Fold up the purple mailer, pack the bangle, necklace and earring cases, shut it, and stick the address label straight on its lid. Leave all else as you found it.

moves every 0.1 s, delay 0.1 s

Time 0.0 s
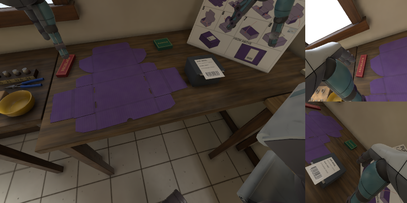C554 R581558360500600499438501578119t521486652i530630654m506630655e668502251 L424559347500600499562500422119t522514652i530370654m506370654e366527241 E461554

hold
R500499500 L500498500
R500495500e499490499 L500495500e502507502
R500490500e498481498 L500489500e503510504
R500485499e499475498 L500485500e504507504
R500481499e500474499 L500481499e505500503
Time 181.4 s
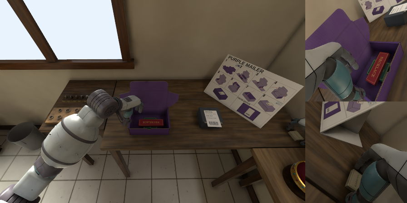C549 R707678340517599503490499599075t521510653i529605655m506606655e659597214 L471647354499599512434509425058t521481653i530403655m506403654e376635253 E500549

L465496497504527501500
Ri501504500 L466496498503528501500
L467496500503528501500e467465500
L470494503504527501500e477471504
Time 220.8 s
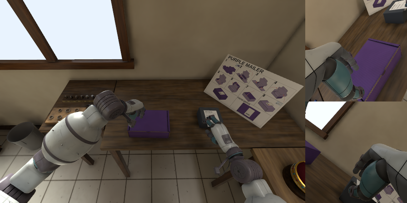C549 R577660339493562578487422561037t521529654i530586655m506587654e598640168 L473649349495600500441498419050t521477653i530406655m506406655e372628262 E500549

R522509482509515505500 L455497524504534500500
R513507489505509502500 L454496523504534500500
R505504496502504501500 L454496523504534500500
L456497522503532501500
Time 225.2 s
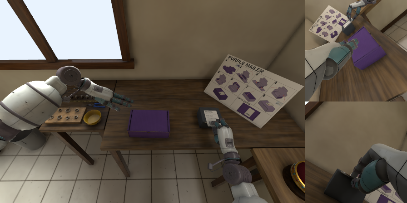C549 R585663346503552585502415552000t522550652i530570655m506571655e589647174 L438646367500599514400500499035t574372592i538323620m506311626e356606269 E500549

R500500497
R500496495
R500490492
R499484490
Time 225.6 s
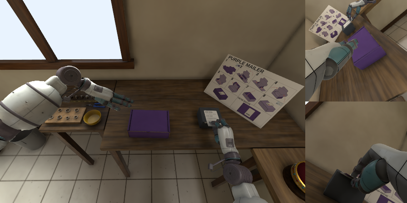C549 R585661345503553585502415553000t522551652i530569655m506570654e587647172 L438646367500599514400500499035t572372592i538323620m506311626e355605268 E500549

R499477489
R500476493
R500478496
R500485498
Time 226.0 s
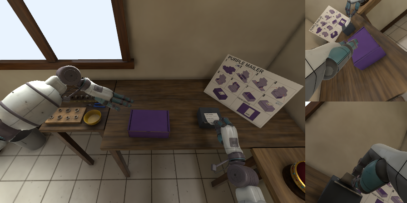C549 R585653342503553585502415553000t522551652i530567654m506569654e582647170 L438646367500599514400500499035t572372592i538323620m506311626e356606269 E500549

hold
hold
hold
hold
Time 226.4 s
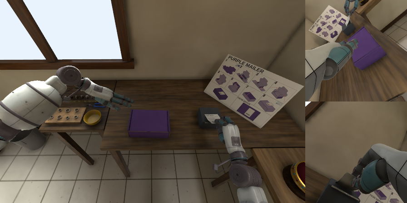C549 R585651342503553585502415553000t522551652i530567654m506569654e581647169 L438646367500599514400500499035t572372592i538323620m506311626e356606269 E500549

hold
hold
hold
R500500500
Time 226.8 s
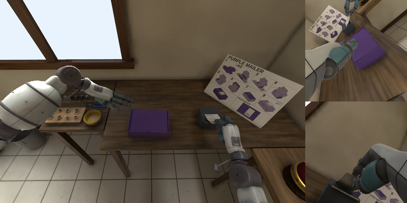C549 R585651342503553585502415553000t522551652i530567654m506569654e581647169 L438646367500599514400500499035t572372592i538323620m506311626e356606269 E500549

hold
hold
hold
hold
hold
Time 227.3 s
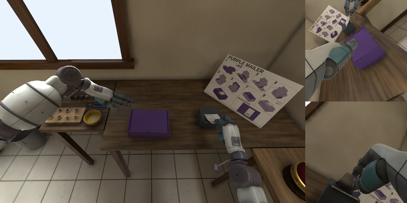C549 R585651342503553585502415553000t522551652i530567654m506569654e581647169 L438646367500599514400500499035t572372592i538323620m506311626e356606269 E500549

Re505498500
hold
R494497501e511497500
R482494502e533490502
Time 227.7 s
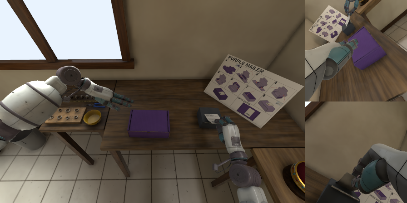C549 R585650342503553585502415553000t522551652i530567654m506569654e581647169 L438646367500599514400500499035t572372592i538323620m506311626e356606269 E500549

R469491503e548486506
R452491504e552487512
R437488506e547492521
R429488505e527501526
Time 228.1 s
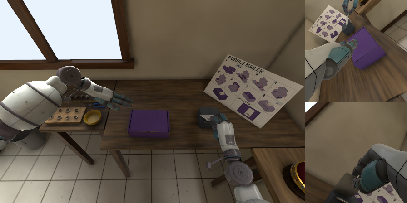C549 R575646344503551586502414551000t522551652i530567654m506569654e590645171 L438646367500599514400500499035t572372592i538323620m506311626e356606269 E500549

R433487505e503510525
R439487505500499500500e485515523
R439490505e475518522
R439496505t500506498i499493497e466519518
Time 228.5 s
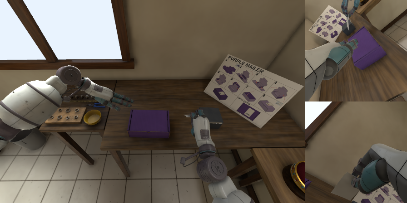C549 R545641346504553584502415553000t522551652i530567654m506569654e591649183 L438646368500599514400500499035t572372592i538323620m506311626e356606269 E500549

R439499505e459519517
R438500505e455517515
R438502504500499500500e466514520
R438501505e486512534
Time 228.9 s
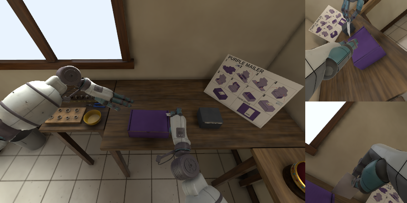C549 R520641347504553585502415553000t522551652i530566654m506569654e574656189 L438646367500599514400500499035t572372592i538323620m506310626e356606269 E500549

R440502505e494510540
R444506505e495509541
R450508503e493507536
R467516499e498503521
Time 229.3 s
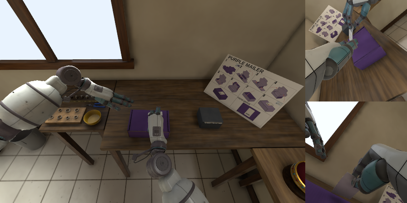C549 R497643349504553585502415553000t522551652i530566654m506569654e571660205 L438646367500599514400500499035t572372592i538323620m506310626e355606269 E500549

R484522496
R497524494
R500521493
R501512496
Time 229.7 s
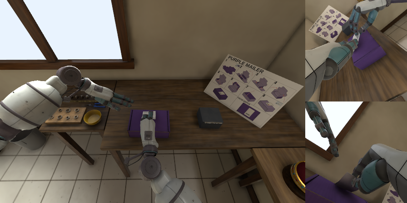C549 R493652347503553585502415553000t522551652i530566654m506569654e571660206 L438646368500599514400500499035t572372592i538323620m506310626e356606269 E500549

R500505499
hold
hold
hold
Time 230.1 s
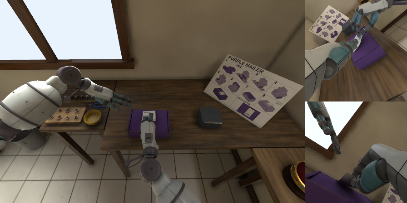C549 R493653347503553585502415553000t522551652i530566654m506569654e572660205 L438646368500599514400500499035t572372592i538323620m506310626e356606269 E500549

hold
hold
R500499500
hold
hold
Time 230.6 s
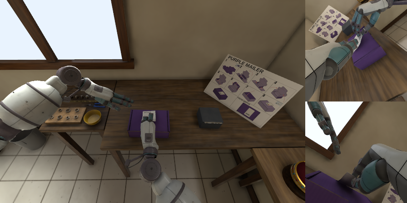C549 R493653347503553585502415553000t522551652i530566654m506569654e572660205 L438646368500599514400500499035t572372592i538323620m506310626e356606269 E500549

hold
R501500498500501500500
R501500497
R501500497500502500500
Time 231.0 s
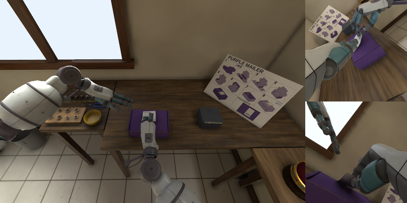C549 R493653347504553585502415553000t522551652i530566654m506569654e572660205 L438646368500599514400500499035t572372592i538323620m506310626e356606269 E500549

R501500498 L502501500
R500503498 L512507500501501500500
R500507498 L524515500502501500500
R500510498 L537523499503502500500
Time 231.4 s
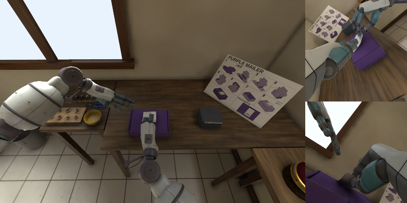C549 R494654346505553585503415553000t522551652i530566654m506569654e571660204 L442649368500599515400500500035t572372592i538323620m506310626e358608270 E500549

R501510498 L544526499503502500500
R501508498 L544526498503502500500
R500506498 L539525499504502500500
Rm501496498 L526523499
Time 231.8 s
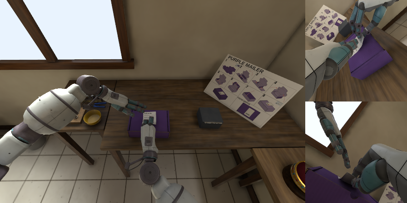C549 R494657345505553585503415553000t522551652i530566654m506569654e572660203 L459659367500598519400500502035t572372592i538323620m506310626e366616273 E500549

R499502499 L514522499
L504518500
L501515500
L500512500
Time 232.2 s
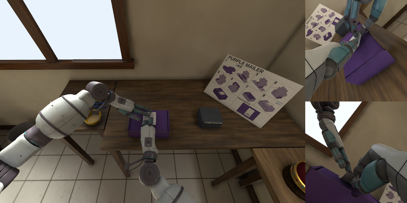C549 R494658344505553585503415553000t522551652i530566654m506569654e572660203 L463667367500598520400500503035t572372592i538323620m506310626e370620273 E500549

L500510500
L500511500
L499511499
Ri500492497m500499499 L499509499
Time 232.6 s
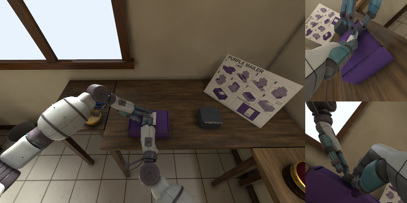C549 R494658345505553585503415553000t522550652i530566654m506568653e572660203 L463670368503598521400502503037t572372592i537321617m506308623e370621272 E500549

L500507500m501503503
hold
Li501503504m501504505
Lm501504505
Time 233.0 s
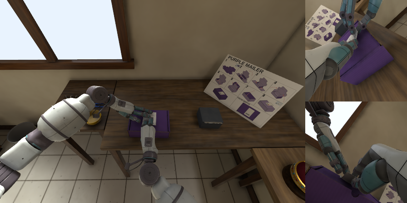C549 R494658345505553584503415553000t522550652i530566654m506568653e572660203 L463671367504598520400504503037t572372592i537321617m506308623e370621271 E500549

Li502504505m501505506
Li502504505m502505506
Li502504505m502506506
Li502505505m502506507
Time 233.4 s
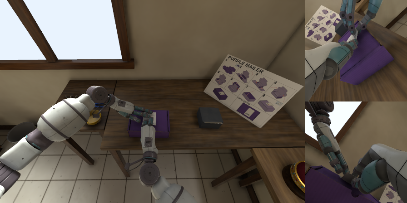C549 R494658345505553585503415553000t522550652i530566654m506568653e572660203 L463671368505598520400504503037t572372592i537321618m506309624e370621271 E500549

R500500501 Li502504505
Li502504505m501506507
Li502504505
Li502505505
